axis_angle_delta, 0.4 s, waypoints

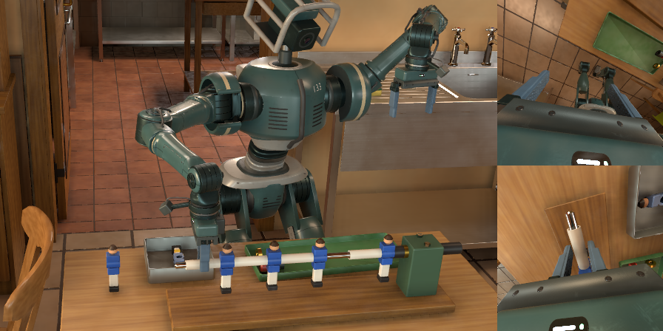R 546 -448 140, 1 0 -100, -97 23 -1, 29. L 345 234 372, 0 0 -100, 0 -100 0, 110. Base. Camera 1870 -972 984, -83 39 -39, 41 91 5

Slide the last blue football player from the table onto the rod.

right position: 0.0 -0.1 0.0; rotation: -0.02 -0.08 -1.00 0.2; gripper: 3.6
left position: 0.0 0.0 0.0
base: 0.0 0.0 0.0
